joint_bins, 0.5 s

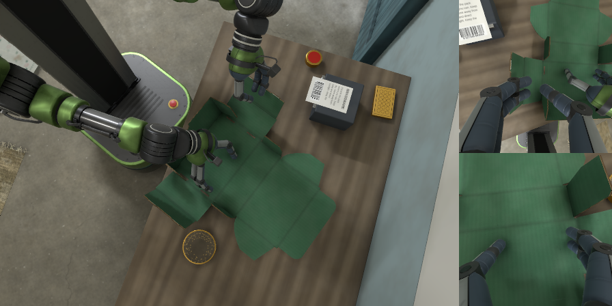R joints -19 5 87 32 -55 88, 595 -28 21, 54 -6 -84, -3 -100 5, 98, tips 0 -58 145, 12 56 147, -12 59 145. L joints 5 6 111 48 -98 93, 555 161 159, 34 -10 -93, -3 -99 10, 13, tips 0 16 145, 12 -14 147, -12 -15 147. Torso joints 664. Base. Camera 710 -116 929, -14 15 -98, 78 63 -1

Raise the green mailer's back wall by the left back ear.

128 128 128 128 128 128 197 128 128 128 128 128 128 128 128 128 116 163 84 121 129 140 57 128 135 128 128 121 128 128 122 128 128 128 128 128
